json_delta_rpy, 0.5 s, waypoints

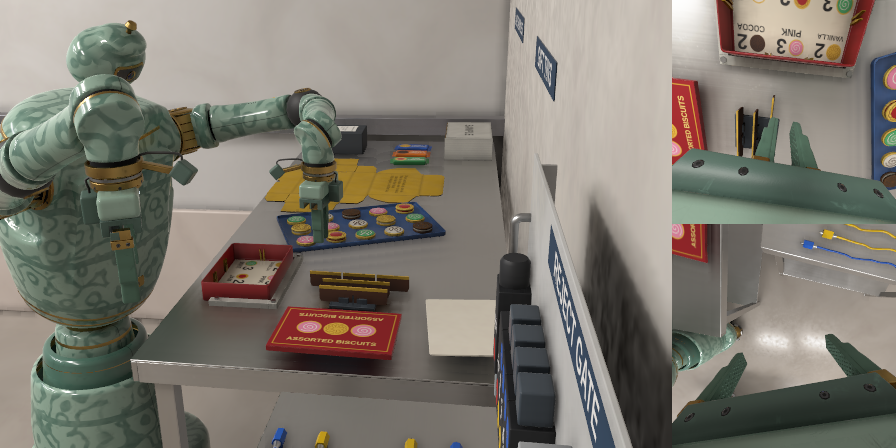R 641 -437 269, 0 1 -100, 71 -70 0, 110. L 577 129 112, -1 0 -100, -23 97 0, 18. Base. Camera 1315 -1042 651, -48 80 -35, 86 50 -3

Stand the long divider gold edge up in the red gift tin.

{"right": {"position": {"x": -0.2, "y": -0.1, "z": -0.1}, "rotation": {"roll": 0.1, "pitch": 0.0, "yaw": 0.0}}, "left": {"position": {"x": 73.6, "y": -10.6, "z": -25.4}, "rotation": {"roll": -0.5, "pitch": -0.4, "yaw": 3.7}}, "base": {"forward": -0.1, "left": 0.0, "turn_left": 0.0}}
